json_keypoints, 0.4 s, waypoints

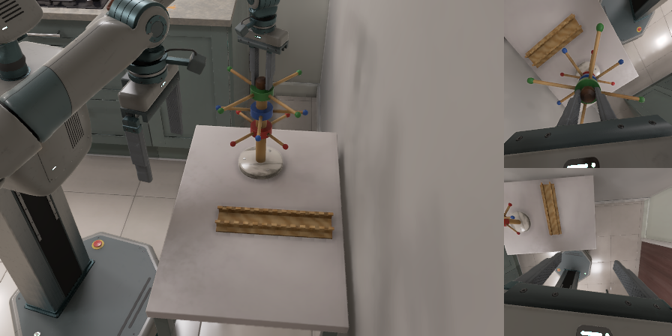R 499 -155 483, 0 0 -100, 0 -100 0, 128. L 545 357 316, 0 0 -100, -97 24 0, 34. Base. Camera 861 -749 1082, -22 69 -69, 95 30 0
{"right": {"points": [498.8, -154.7, 602.6, 498.6, -80.9, 482.6, 498.6, -228.9, 482.7]}, "left": {"points": [545.4, 357.4, 435.9, 519.4, 363.9, 315.9, 571.3, 351.0, 315.9]}, "base": [0.0, 0.0, 0.000]}

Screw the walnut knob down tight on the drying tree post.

{"right": {"points": [498.6, -155.2, 602.5, 498.4, -81.3, 482.5, 498.4, -229.3, 482.5]}, "left": {"points": [544.9, 356.8, 435.8, 537.8, 377.7, 315.8, 551.9, 335.9, 315.8]}, "base": [0.1, -0.1, 0.000]}
